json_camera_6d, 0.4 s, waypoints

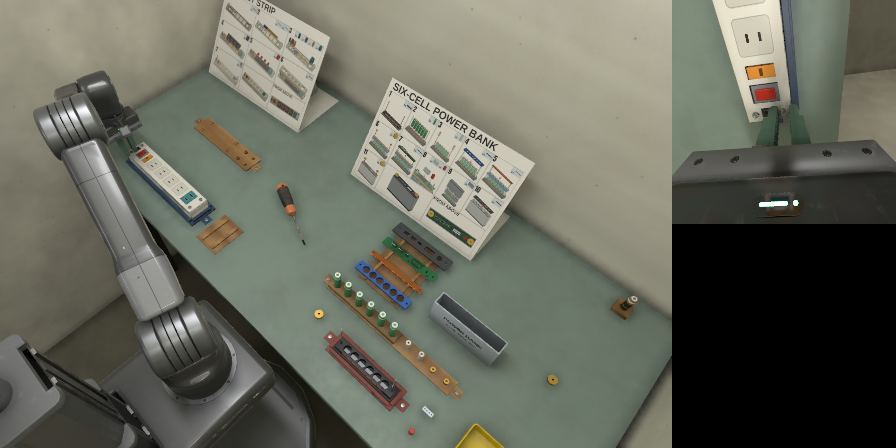R -591 -214 1407, -1 54 84, -73 57 -38, 13. Base. Camera 1944, 1 -54 -84
{"arm": {"position": [-0.591, -0.214, 1.407], "rotation": [0.688, 0.612, -0.390, -0.725, 0.574, -0.380], "gripper": 0.013}, "base": [0.000, 0.000, 0.000]}

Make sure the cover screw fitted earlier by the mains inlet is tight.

{"arm": {"position": [-0.591, -0.224, 1.390], "rotation": [0.688, 0.612, -0.390, -0.726, 0.574, -0.380], "gripper": 0.050}, "base": [0.000, 0.000, 0.000]}
